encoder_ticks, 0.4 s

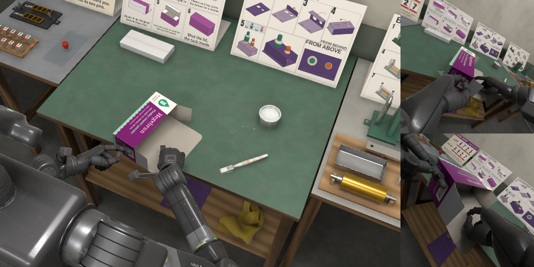R joints 22 38 -49 114 16 -52 37, 429 -96 793, 16 14 -98, 89 40 21, 0, tips 32 78 95, 29 111 120, 5 40 64, -10 38 59, -22 37 54. L joints -19 5 -17 129 23 -48 50, 334 4 863, 17 -86 -47, -97 -23 9, 0, tips 33 -78 94, 28 -106 123, 5 -40 64, -10 -38 58, -22 -37 55. Torso joints 312. Base. Camera -190 -486 1976, 54 24 -81, 42 -91 1
2294,2481,1486,3345,2229,1453,2469,0,32,78,95,29,111,120,5,40,64,-10,38,59,-22,37,54,1828,2100,1850,3514,2310,1507,2612,0,33,-78,94,28,-106,123,5,-40,64,-10,-38,58,-22,-37,55,312,0,0,2048

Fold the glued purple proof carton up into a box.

2296,2480,1482,3343,2235,1446,2466,0,33,78,95,29,105,122,5,40,64,-10,38,59,-22,37,54,1819,2126,1840,3524,2304,1520,2636,0,33,-78,94,30,-116,119,5,-40,64,-10,-38,58,-22,-38,56,311,0,0,2048
